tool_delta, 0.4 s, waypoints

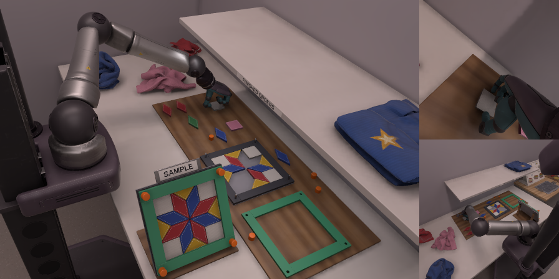R 83 839 1223, 0 100 0, 89 0 46, 31, tips 16 15 108, 16 79 108, 7 43 74, -10 40 66, -21 39 60. Base. Camera 851, 4 64 77, 100 -7 0

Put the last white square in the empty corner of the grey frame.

R500500502500500500494t500504499i501495500m500500500l500500500 B500500500
